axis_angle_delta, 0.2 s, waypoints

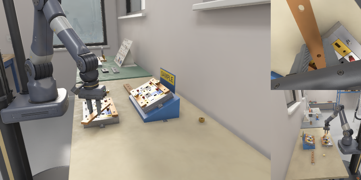R 316 -308 87, 5 7 -100, -87 50 -1, 28. Base. Camera 296 -1138 457, 23 92 -32, 97 -25 -3

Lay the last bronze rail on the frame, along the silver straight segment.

position: -2.0 6.2 0.2; rotation: 0.07 -0.01 1.00 11.0; gripper: 0.0
base: 0.0 0.0 0.0
